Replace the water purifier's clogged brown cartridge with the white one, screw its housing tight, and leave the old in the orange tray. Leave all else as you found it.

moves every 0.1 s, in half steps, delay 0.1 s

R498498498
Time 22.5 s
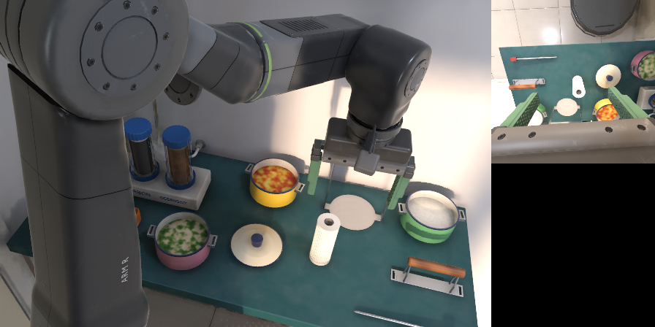C545 R545630364500600500402500521110e476534315

R493500504500504500500
R484502511500512500496
R466506525500526500500
R449510539500542500491
R429514555500558500500
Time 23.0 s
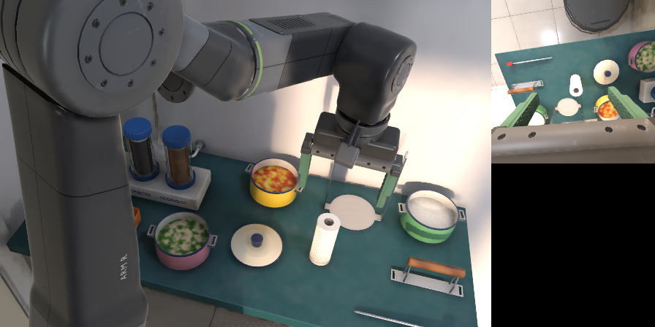C545 R541631368500600500406500534110e475534315

R415516566502570500490
R406518572502576500500
R405520574500578500495
R405520576500578502500
R405520576502580502495
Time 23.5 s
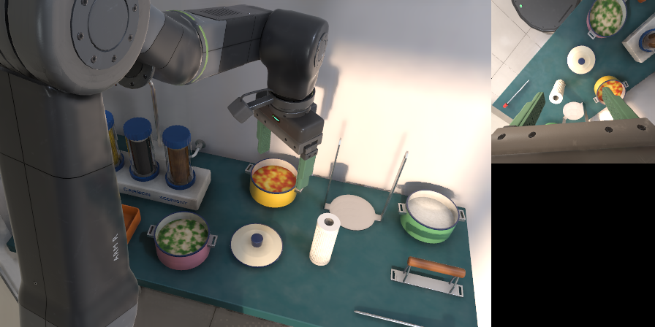C545 R518636386501600499447501585091e470534320

R405520574502580502500
R405520574500580502496
R405520576500578502500
R405520576502578500495
R407520574502578500500
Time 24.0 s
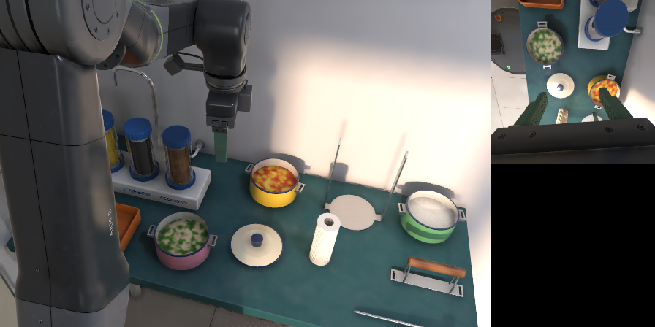C545 R493641407500600499517501599077e464536331

R410518571502576502500
R421516563502568502500
R435512552500556502497
R453508538500540502500
R470506522502526500500
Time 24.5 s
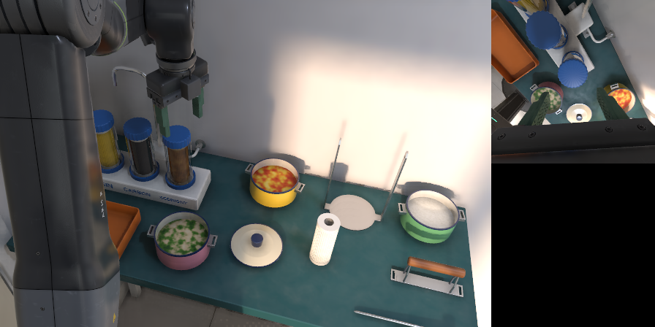C545 R472646424500600499571500571074e457542344

R484502509502514500500
hold
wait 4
R502498498
hold
hold
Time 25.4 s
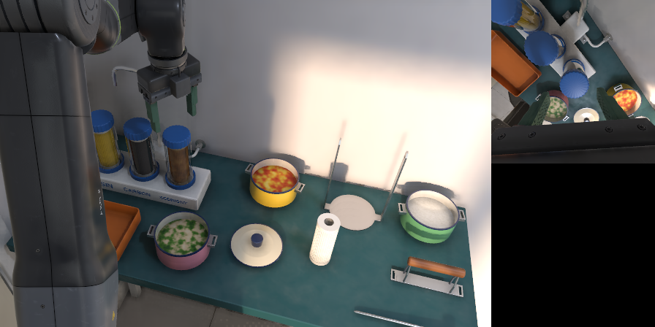C545 R470646426500600500577500564074e455543346

R502500498
R502508498
R500520498
R500538500
R500554502
R502560500
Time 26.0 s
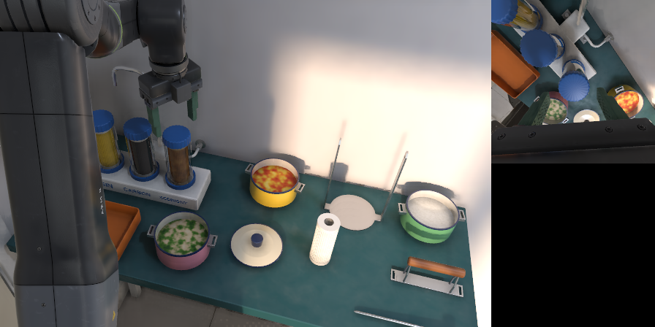C545 R470651426500600500577500564074e455544348

R502554498
R502538498
R500524498500500500460
R500510498500500500460
R500502498500500500460
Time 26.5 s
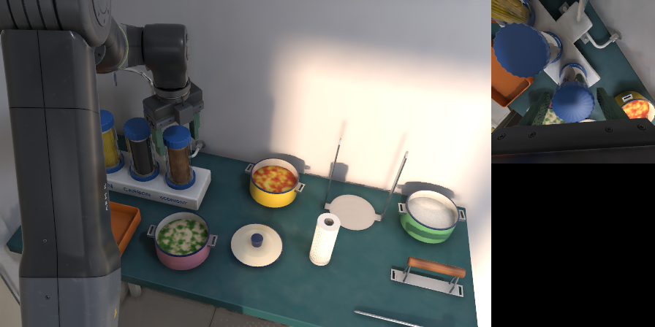C545 R470664427500600500577500564074e455548355

hold
R500498498500500500460
R500498498500500500490
R500498498500498500490
R500498498500482500490
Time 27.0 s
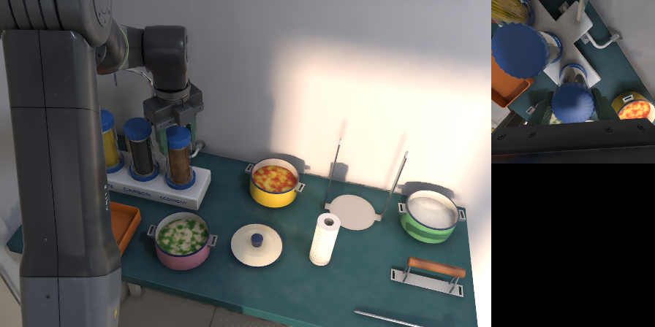C545 R470664427500600500576500564058e455548355

R500498498500464500500
R500498498500442500500
R500498498500422500500
R500498498500402500500
R500498498500388500500
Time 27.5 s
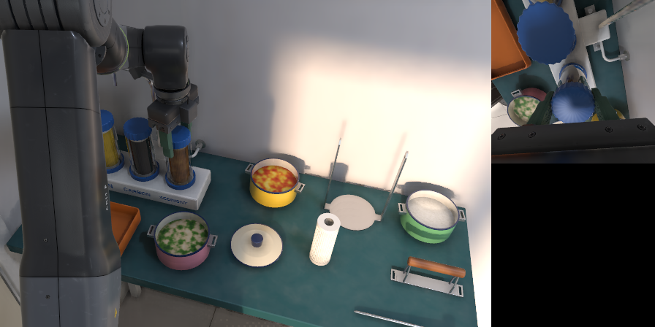C545 R470664427500600500538500593058e455548355

R499498496500380500500
R499498496500378500500
R499498496500378500500
R499498496500380500500
R499498496500380500500
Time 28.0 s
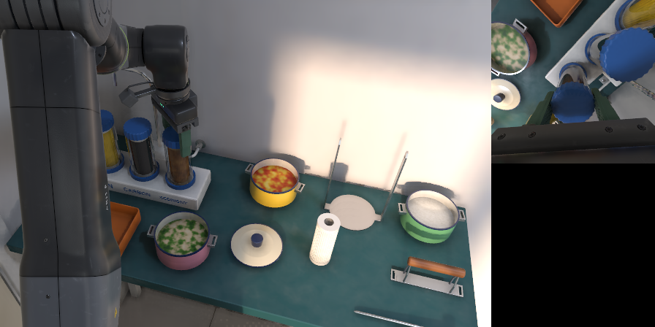C545 R470664427500600500434500575058e455548355

R499498496500378500500
R501498496500378500500
R501498496500378500500
R501498496500378500500
R501498496500380500500
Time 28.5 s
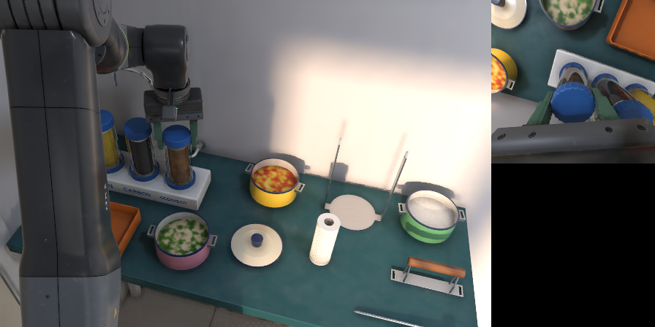C545 R470664427500600500407500462058e455548355

R501498496500380500500
R501498496500378500500
R501498496500378500500
R503498495500380500500
R503498495500380500500
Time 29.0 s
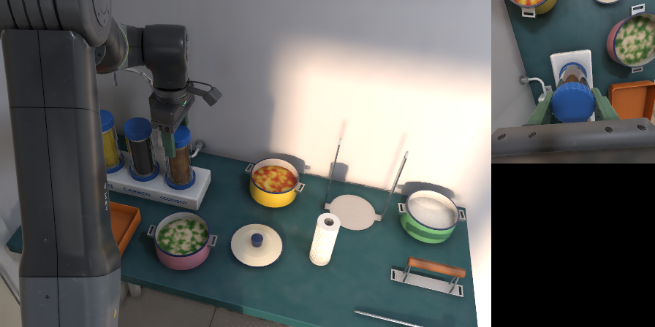C545 R470664427500600500482500402058e455548355

R503498495500378500500
R504498497502378500500
R504498497502386500500
R502498498502428500500
hold
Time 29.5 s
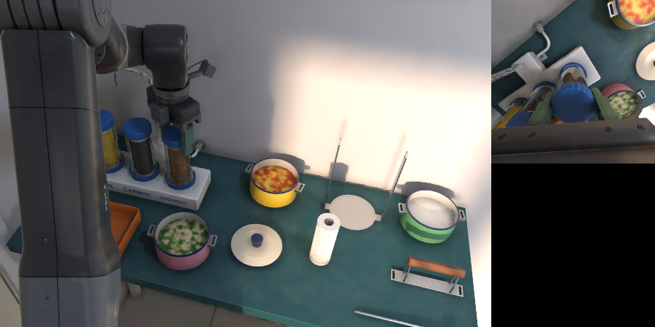C545 R470663427500600500577500436058e455548355

R502498498502496500500
hold
R502498498500500500510
hold
hold
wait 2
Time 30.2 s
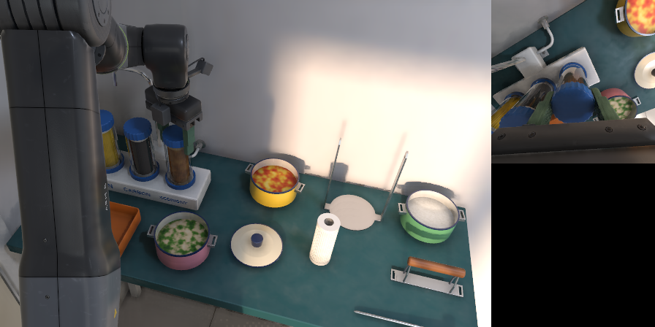C545 R470663426500600500580500440067e455548355

hold
R502500498502508500500
R502500498502550500500
R500498498500596500500
R500498498500616500500
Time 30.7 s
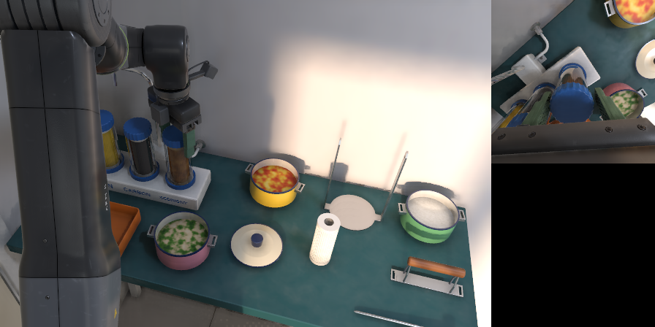C545 R470663426500600500554500416068e455548354

R500498498500620500500
R500498498500622500500
R500498498500622500500
R500500498500622500500
R502500498500622502500
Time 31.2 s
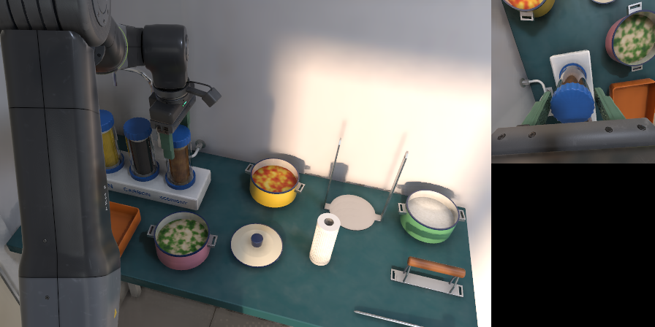C545 R470663426500600500457500409068e455548354

R502498498500620502500
R500498498500620500500
R500498498500622500500
R500498498500622500500
R502498498500622500500
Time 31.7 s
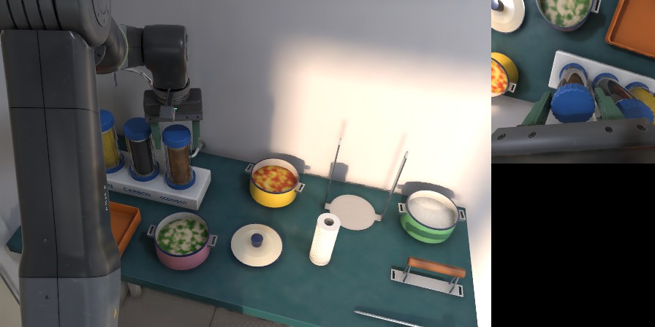C545 R470663426500600500400500499068e455548354

R500498500500620500500
R500500500500620500500
R500500498500622500500
R500498498500622500500
R502498498502622502500
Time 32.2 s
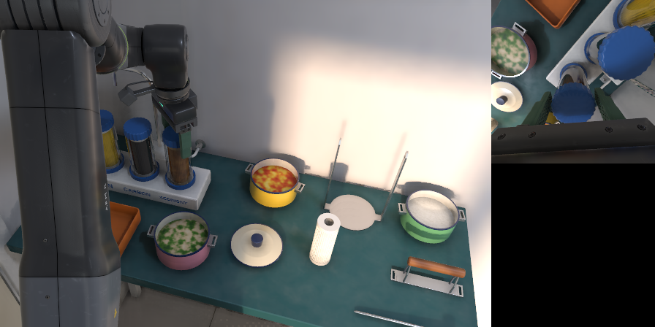C545 R470664427500600500456501590068e455548355

R502498498502620500500
R501498496500620500500
R500498498500622500500
R500500498500614500460
R500500498500572500460
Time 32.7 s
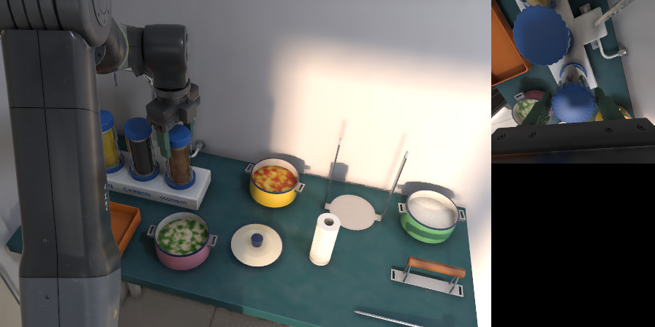C545 R470663426500600500561500579068e455548355

R500498498500526500460
hold
R500498498502500500490
R500498498502500500490
R500498498500492500490
R500498498502450500500
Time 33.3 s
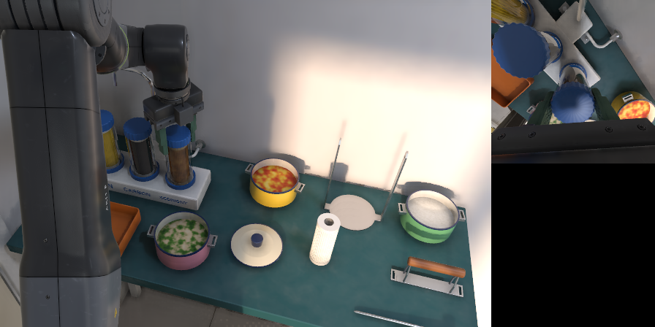C545 R470664426500600500577500564058e455548355

R500498498502404500500
R500498498500382500500
R500498498500378500500
R500498498500378500500
R499498496500380500500
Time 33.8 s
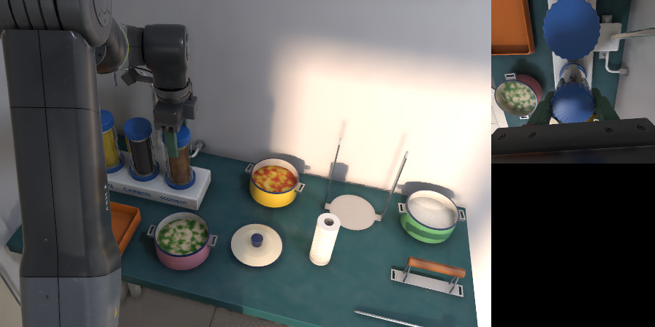C545 R470663427500600500507500600058e455548355

R499498496500380500500
R499498496500378500500
R499498496500378500500
R499498494500378500500
R499498494500378500500
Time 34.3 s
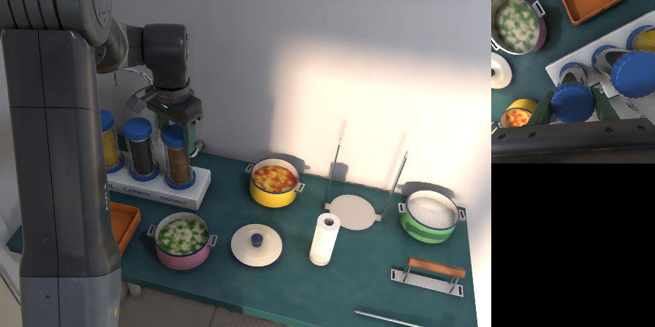C545 R470663427500600500408500539058e455548354

R501498494500378500500
R501498494500380500500
R501498494500380500500
R501498494500378500500
R503498495500378500500
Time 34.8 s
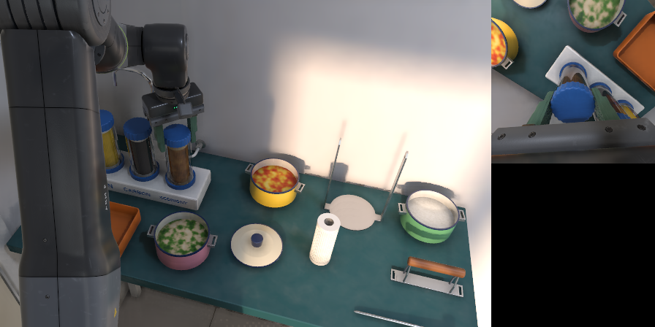C545 R470663427500600500418500443058e455548354

R503498495500378500500
R503498495500378500500
R503498495500380500500
R503498495500380500500
R504498497500378500500
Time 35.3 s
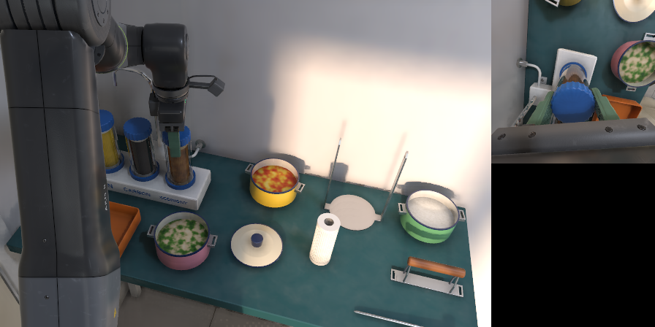C545 R469663427500600500516500401058e455548354

R504498497500386500500
R504498497500428500500
hold
hold
hold
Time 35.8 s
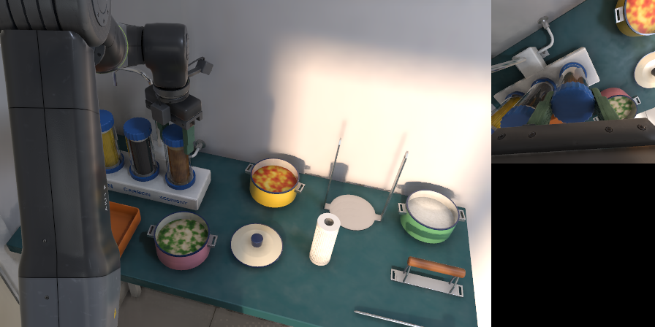C545 R470663426500600500580500440058e455548354

R502498498500500500510
hold
hold
hold
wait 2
R502498498502528500500
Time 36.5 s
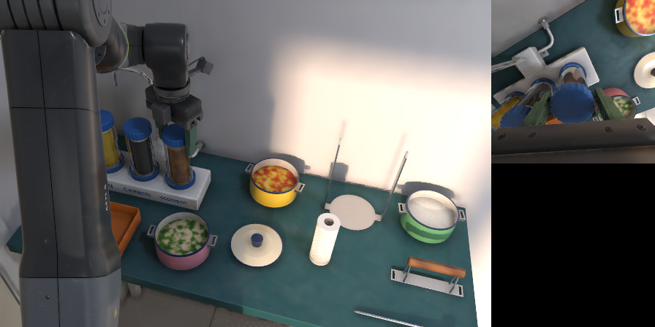C545 R470663426500600500580500440068e456548354

R502498498502574500500
R500498498500608500500
R500498498498620500500
R500500498500622500500
R502500498500622500500
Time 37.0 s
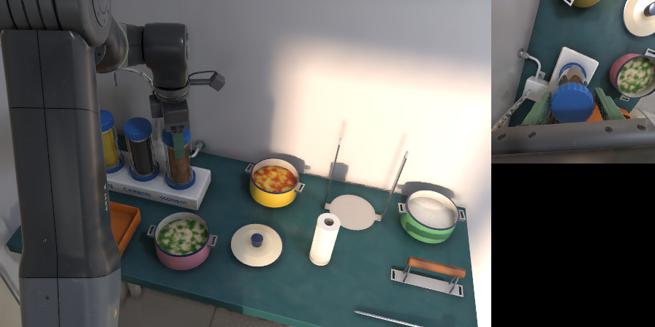C545 R470663426500600500512500401068e456548354

R500498498500622500500
R500498500500622500500
R500498498500620500500
R502498498500620500500
R502498498500622500500
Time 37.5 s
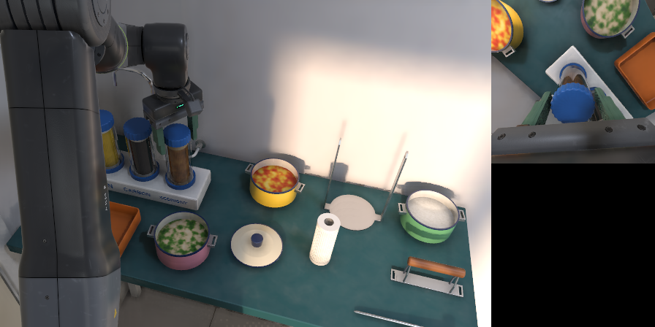C545 R470663426500600500416500446068e455548354

R500500498500622500500
R500500498500622500500
R500498498500620500500
R500498498500620500500
R500498498502622500500
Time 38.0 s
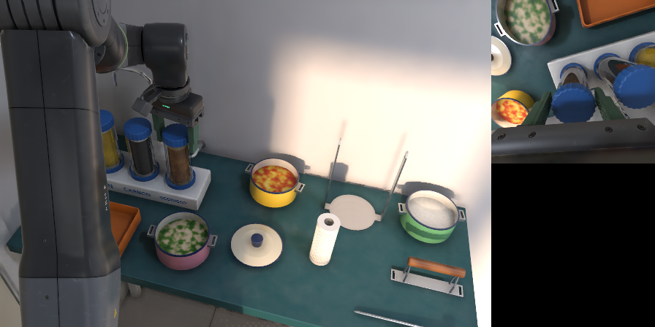C545 R470663426500600500415501552068e455548354

R500500498502622500500
R502498498500622502500
R502498498500620502500
R500498498500620500500
R500498498500622500500
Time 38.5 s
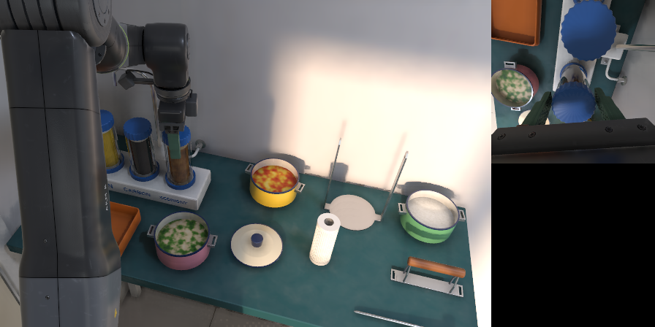C545 R470663426500600500510500600068e456548354

R500498498500622500500
R502500498500594500460
R500500498500546500460
R500498498502512500460
R500498498
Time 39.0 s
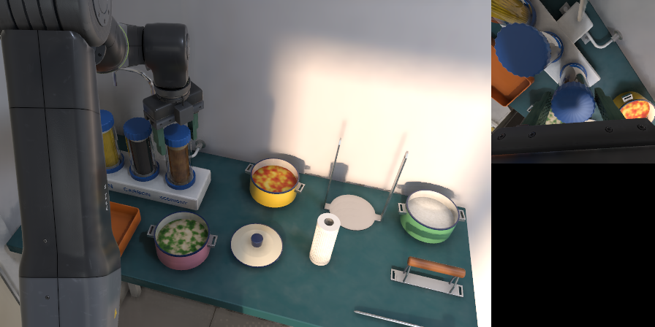C545 R470663426500600500577500564068e456548354

R502498498500500500460
R500498498500500500490
R500498498500474500490
R500498498500426500490
R500498498500390500500
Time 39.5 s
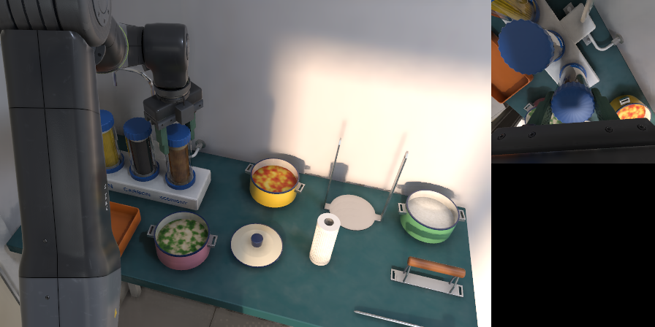C545 R470663427500600500567500575057e455548354

R500498498500380500500
R500498498500378500500
R499498496500378500500
R499498496500378500500
R499498496500380500500
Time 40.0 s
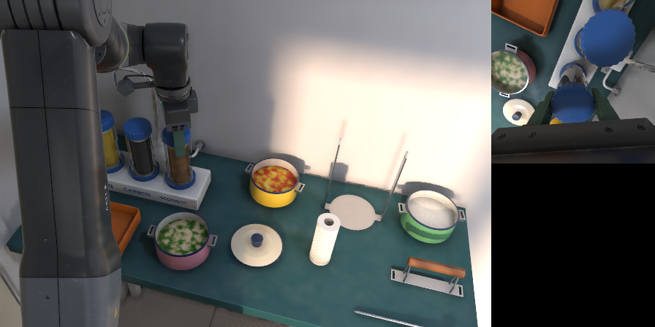C545 R470663427500600500463500593057e456548354

R499498496500380500500
R501498496500378500500
R501498496500378500500
R501498496502378500500
R501498496502378500500
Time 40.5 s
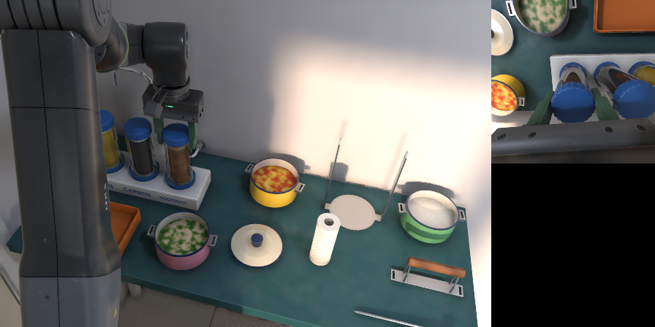C545 R470663427500600500400500507057e456548354

R501498496502378500500
R501498496500380500500
R501498496500380500500
R501498496500378500500
R501498496500378500500
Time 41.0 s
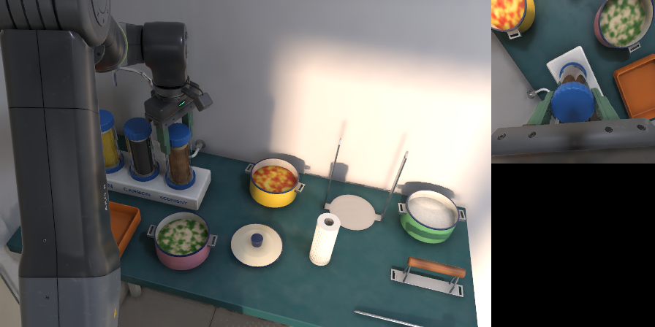C545 R470662427500600500461500408057e455548354

R503498495500378500500
R503498495500378500500
R504498497500378500500
R502498498500378500500
R502498498500406500500
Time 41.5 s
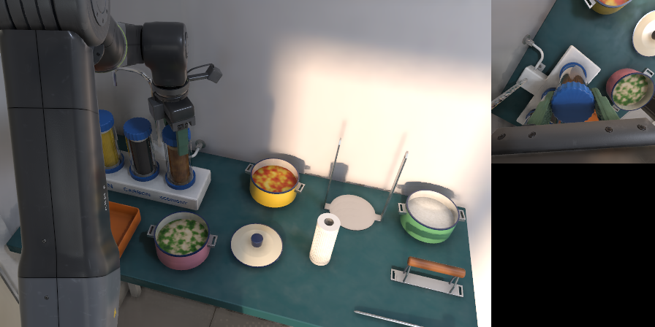C545 R470662427500600500557500418057e455548354

R502498498500454500500
hold
hold
R502498498500500500511
hold
hold
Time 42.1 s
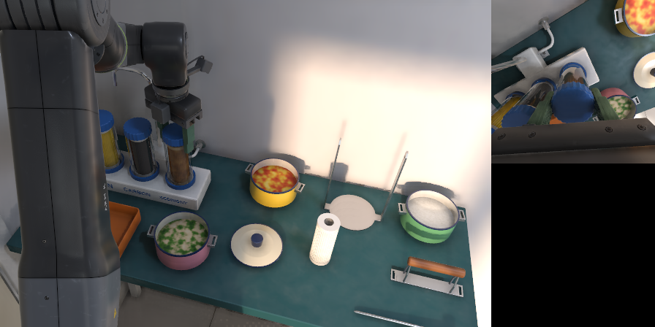C545 R470662427500600500580500440057e455548354

hold
R502498498500508500500
R500498498500550500500
R500498498500594500500
R500500498500616500500
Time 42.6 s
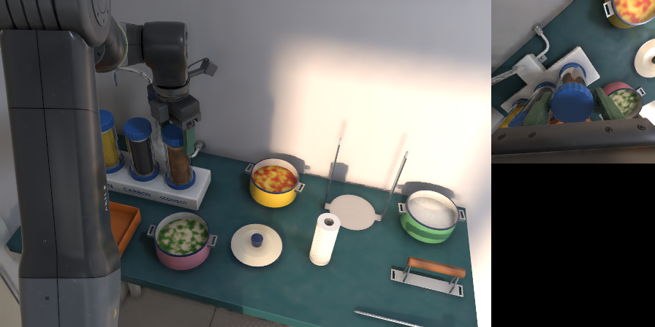C545 R470662427500600500554500416068e455548354

R502500498500622500500
R500498498500622500500
R500498498500622500500
R500498498502622500500
R502500498500620500500
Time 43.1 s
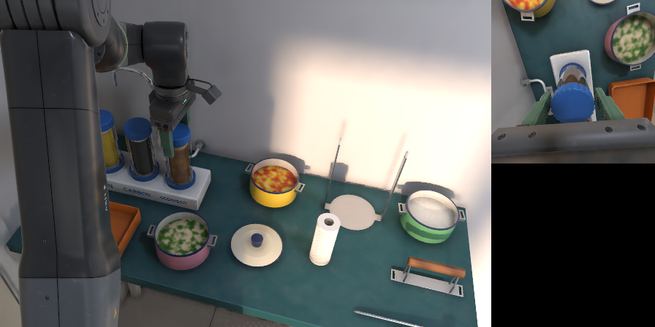C545 R470662427500600500457500410068e455548354

R500498498500620500500
R500498498500622500500
R500498498500622500500
R502500498500622500500
R502500498500620500500
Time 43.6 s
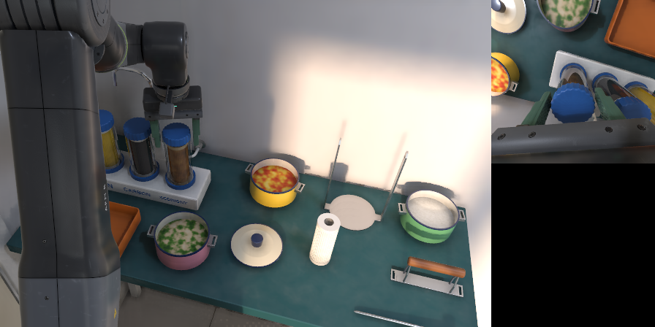C545 R470662427500600500400500499068e455548354

R500498498500620500500
R500498498502622500500
R500498498502622500500
R500498498500622502500
R500498498500622502500
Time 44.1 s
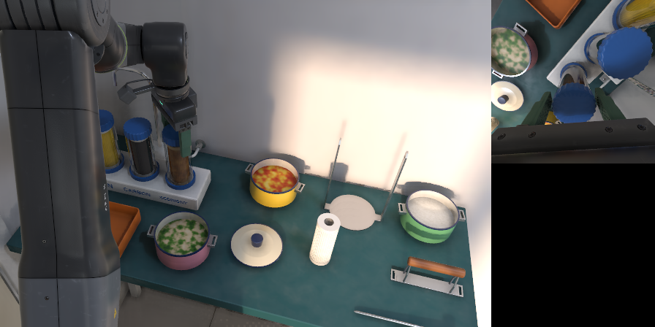C545 R470662426500600500466500594068e455548354

R502500498500620500500
R502500498500620500500
R500498498500622500500
R500498498500614500460
R500498498500572500460
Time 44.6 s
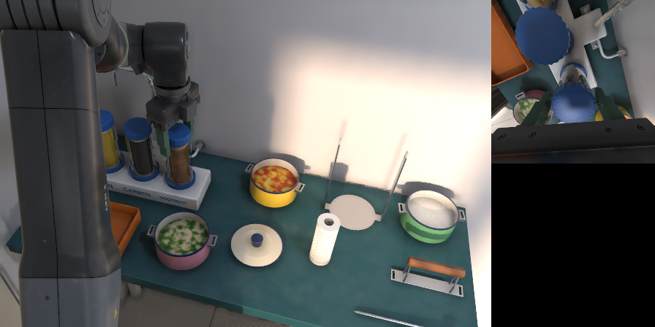C545 R470662426500600500561500579068e456548354

R502498498500526500460
hold
R500498498502500500460
R500498498502500500490
R500498498500492500490
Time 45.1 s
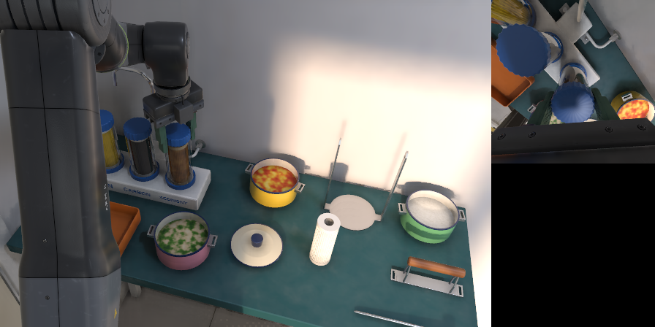C545 R470662426500600500577500564058e456548354

R500498498500450500490
R500498498502404500500
R500498498502382500500
R500498498502380500500
R500498498502378500500
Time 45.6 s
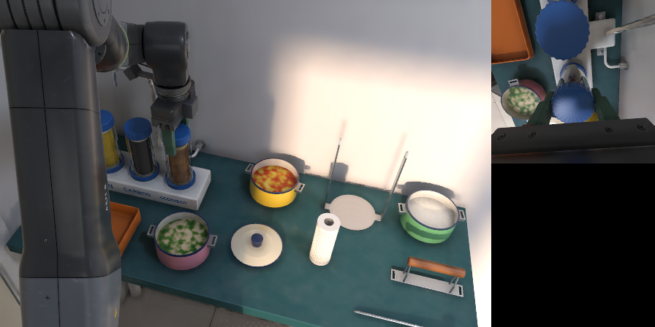C545 R470662427500600500518500598058e456548354

R499498496502378500500
R499498496502378500500
R499498496500378500500
R499498496500380500500
R499496496500380500500
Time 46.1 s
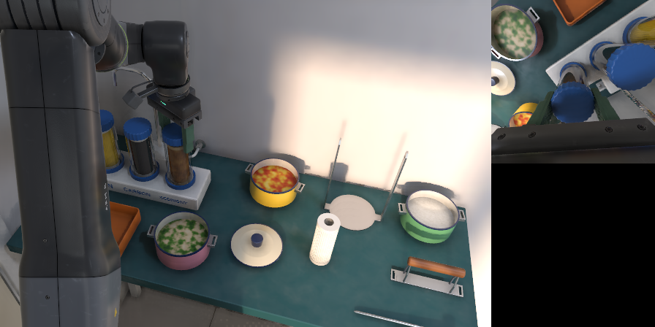C545 R470662427500600500419500559058e455548354

R499496494500378500500
R501496494500378500500
R501494494500378500500
R501494494500378500500
R501494496500378500500
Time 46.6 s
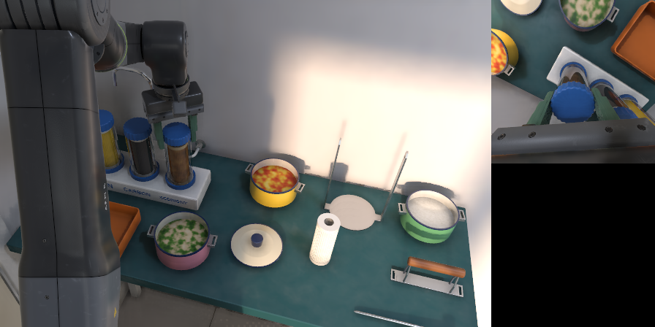C545 R470662427500600500412500452058e455547354

R501492496500380500500
R503492495500380500500
R503492495500378500500
R503492495500378500500
R503492495500378500500
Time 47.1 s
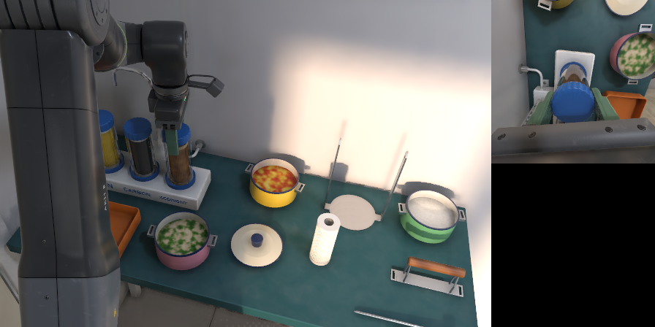C545 R469662427500600500505500400058e455547353

R502494498500378500500
R500498500500388498500
R500498500500430500500
R500498498500474500500
hold
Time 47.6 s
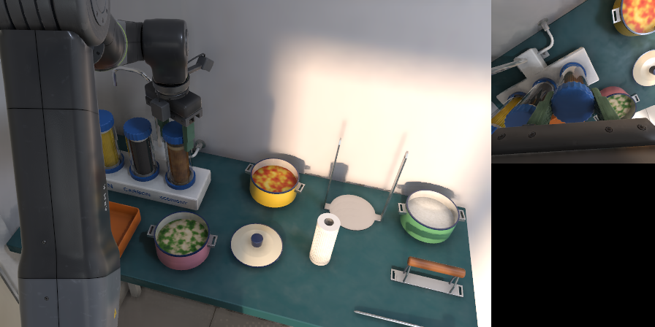C545 R470661427500600500580500439058e455547353

hold
R502486498
R502472498
R502448498
R500428498
